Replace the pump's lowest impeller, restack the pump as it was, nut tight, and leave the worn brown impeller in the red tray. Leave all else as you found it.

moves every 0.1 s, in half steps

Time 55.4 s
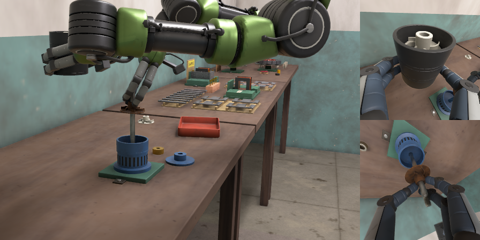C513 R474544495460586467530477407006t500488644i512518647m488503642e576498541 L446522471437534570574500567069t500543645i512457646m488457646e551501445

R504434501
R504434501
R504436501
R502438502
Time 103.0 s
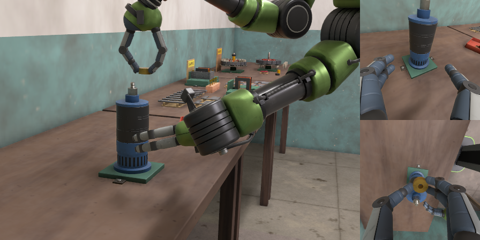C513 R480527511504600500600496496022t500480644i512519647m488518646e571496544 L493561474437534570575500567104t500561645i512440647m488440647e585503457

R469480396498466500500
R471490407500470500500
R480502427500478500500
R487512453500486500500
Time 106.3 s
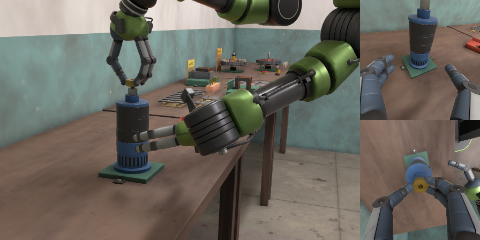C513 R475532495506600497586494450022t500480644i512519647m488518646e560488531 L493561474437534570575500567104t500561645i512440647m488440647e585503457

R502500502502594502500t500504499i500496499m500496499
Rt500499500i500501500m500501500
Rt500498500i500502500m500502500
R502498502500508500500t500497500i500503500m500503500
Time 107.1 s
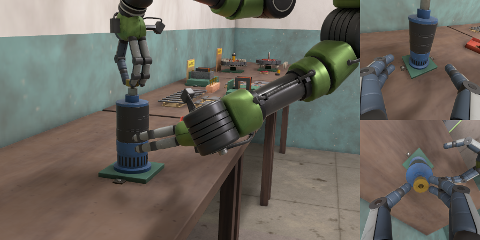C513 R474532495503600496558495419035t500473645i512526647m488525646e556484528 L493561474437534570575500567104t500561645i512440647m488440647e585503457

Ri500501500
Rt500499500
hold
R502498502
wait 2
R507496495
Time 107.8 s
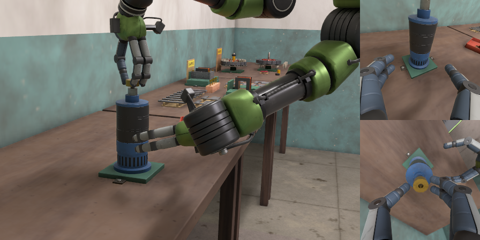C513 R474532495504600496559495419041t500471645i512528647m488529646e556484528 L493561474437534570575500567104t500561645i512440647m488440647e585503457

R514496491500500502500
R530496494500492502500
R543498500502484502500
R551498500500476500500
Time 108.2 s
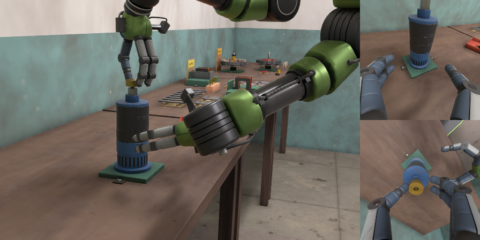C513 R478532494503600496562496422043t500468646i512528647m488529646e559486528 L493561474437534570575500567104t500561645i512440647m488440647e585503457

R553500490500472500500
R543500476500472500500
R530500463500472500500t500506499
R509500455500470500500t500508499
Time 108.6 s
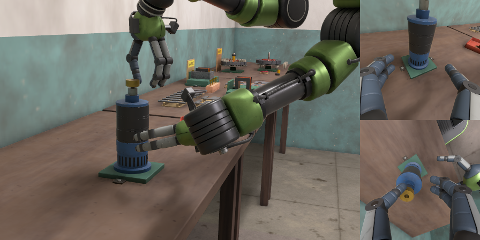C513 R485532493503600498572496431048t500463646i512528647m488529646e565490530 L494561475437534570575500567104t500561645i512440647m488440647e585503457

R489498451498468500500t500511499
R468496455496466501500t500511499
R448496463496466501500t500507499
R444502493500466500500t500497501
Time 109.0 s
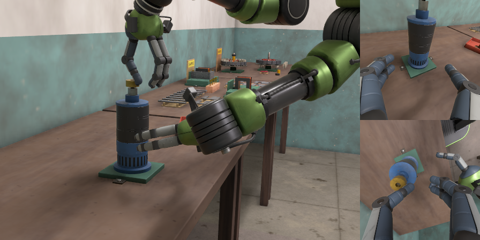C513 R481531486504600498582496443031t500480643i512528647m488529646e563488528 L494561474437534570574500567104t500561645i512440647m488440647e585503457

R453504521500468500500t500494502
R473502546498470500500t500491502
R492500560498470502500t500490502
R515498560500470502500t500492501
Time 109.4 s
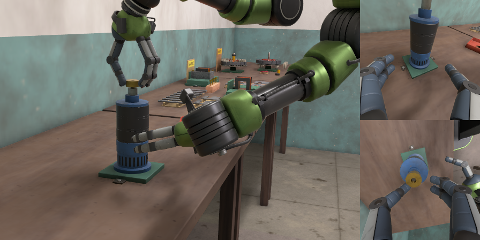C513 R476532490504600498590495456039t500472645i512528647m488529646e562489530 L493561474437534570574500567104t500561645i512440647m488440647e585503457

R530500553500472500500t500496500
R542500535500472500500
R546500517500472500500
R545500499500472500500t500502500
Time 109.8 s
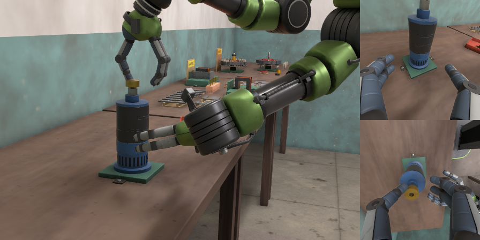C513 R482532497504600499596496472047t500465646i512528647m488529646e568493536 L493561474437534570575500567104t500561645i512440647m488440647e585503457

R542500484500472500500t500504500
R531500467500470500500t500507500
R517500454498470500500t500510499
R496498446498468500500t500511499
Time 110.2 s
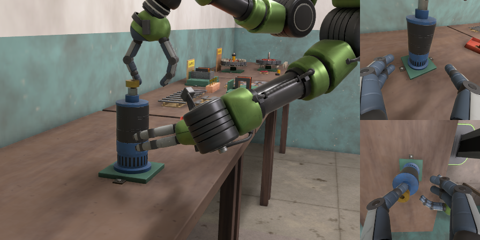C513 R486532498505600501599496484042t500469646i512528647m488529646e572495538 L494561476437535570575501566104t500561645i512440647m488440647e585503457

R476498443496466499500t500509499
R456496455498464500500
R447502488500466500500t500493501
R449502521500468500500t500490502
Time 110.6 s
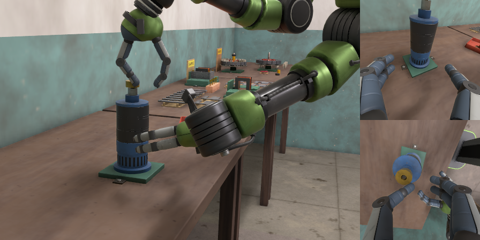C513 R482532489505600501600495500031t500481644i512528647m488529646e568493535 L494561473437534570574500567104t500561645i512440647m488440647e585503457

R459502543498472500500t500489502
R467502542498480500500t500490502
R474504528t500494501
R482502509
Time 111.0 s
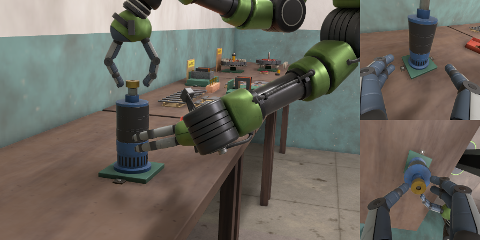C513 R475533495505600500599495513043t500468646i512528647m488529646e565492537 L493561475437534570575500567104t500561645i512440647m488440647e585503457

R490500498t500501500
hold
Rt500503500
hold
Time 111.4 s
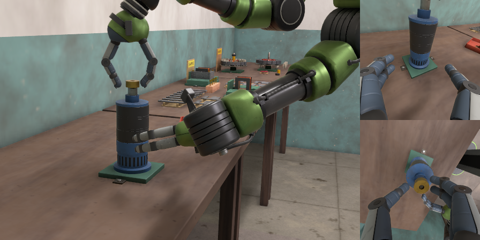C513 R474533494505600501599495513042t500470646i512528647m488529646e564492537 L493561474437534570575500567104t500561645i512440647m488440647e585503457

hold
hold
hold
R512496500
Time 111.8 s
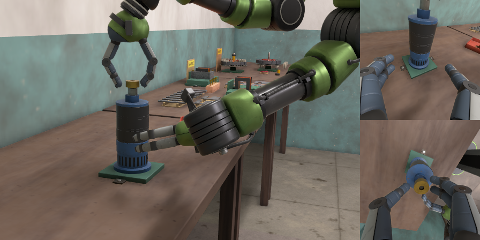C513 R474533495505600500599495513041t500471646i512528647m488529646e564492537 L493561474437534570575500567104t500561645i512440647m488440647e585503457

R522492504
R525494519
R524496533
R530498536
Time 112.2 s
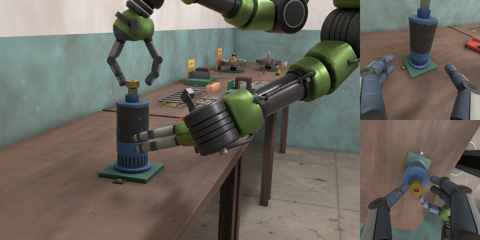C513 R477532497505600500599495513042t500469646i512528647m488529646e567493538 L493561474437534570575500567104t500561645i512440647m488440647e585503457

R541498532t500501499
R548500515t500502499
R551500498t500504499
R545500476t500506499
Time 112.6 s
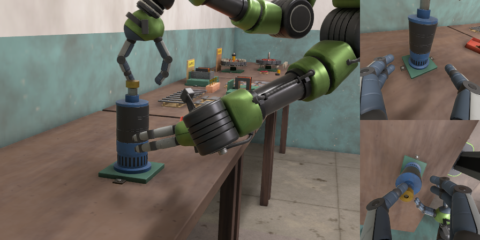C513 R483532501504600501599495512046t500466646i512528647m488529646e572496541 L493561474437534570575500567104t500561645i512440647m488440647e585503457

R535500458500498500500t500507499
R515498442t500507499
R494498438
R471500452t500496501
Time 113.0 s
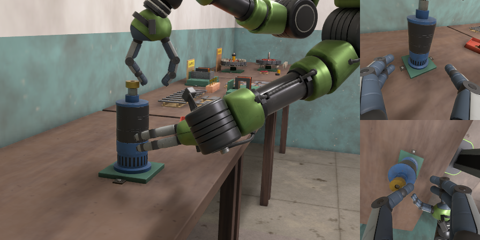C513 R486532494504600501599496513032t500480643i512528647m488529646e573496539 L494561474437534570574500567104t500561645i512440647m488440647e585503457

R455502471t500492502
R449502498t500490502
R451502521t500487503
R463500542t500485503
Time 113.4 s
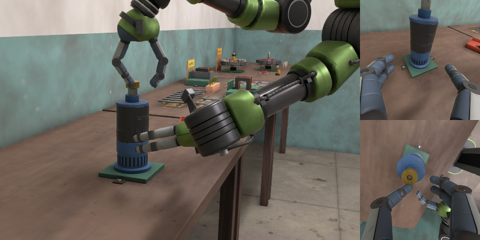C513 R479532491504600501599496514039t500473645i512528647m488529646e568493536 L494561473437534570574500567104t500561645i512440647m488440647e585503457

R481502557t500487502
R505502556
R524498543t500501500
R540498526t500505500
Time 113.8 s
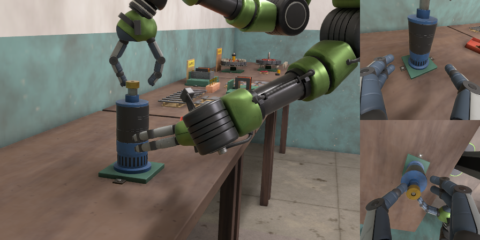C513 R479533500505600500599495514046t500465646i512528647m488529646e569494539 L493561475437534570575500567104t500561645i512440647m488440647e585503457

R548498507
R545500488t500505499
R540500471t500506499
R527500454t500507499
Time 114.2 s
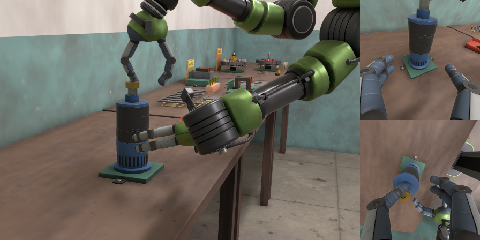C513 R484533501504600501599496512044t500467646i512528647m488529646e574497541 L493561475437534570575500567104t500561645i512440647m488440647e585503457

R514500440t500507499
R492498433
R472498446t500497501
R469500459t500492502
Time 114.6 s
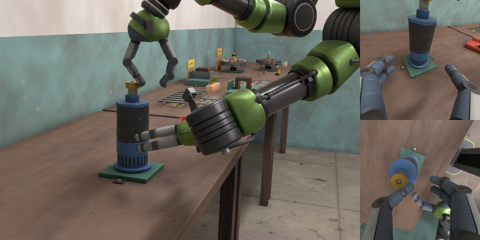C513 R485532491504600501599496513032t500479644i512528647m488529646e572495538 L494561474437534570574500567104t500561645i512440647m488440647e585503457

R475502473t500490502
R469502490t500489502
R460498506t500495501
R458498526t500499500
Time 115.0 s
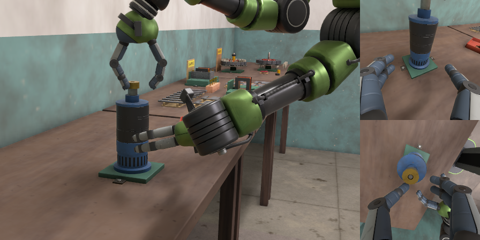C513 R480533489505600501599495514042t500469646i512528647m488529646e567493535 L493561474437534570575500567104t500561645i512440647m488440647e585503457

R462500539
R475502534
Rt500501500
R496500511
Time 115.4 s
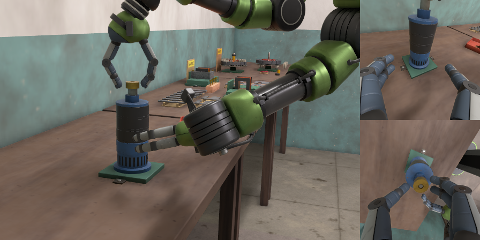C513 R474533494505600501599495514041t500470646i512528647m488529646e565492536 L493561474437534570575500567104t500561645i512440647m488440647e585503457

hold
hold
hold
R504500501t500505500i500495500m500496501
Ri500494500
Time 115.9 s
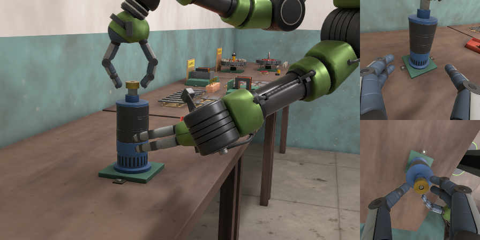C513 R474533495505600501599495514040t500471646i512528647m488528646e565492537 L493561474437534570575500567104t500561645i512440647m488440647e585503457

R502502500500502500500t500505500m500495500
R502500500500504500500t500505500i500494500m500494500
R502500500500506500500t500505500i500494500m500494500
R504498503500512502500t500505500i500494500m500494500
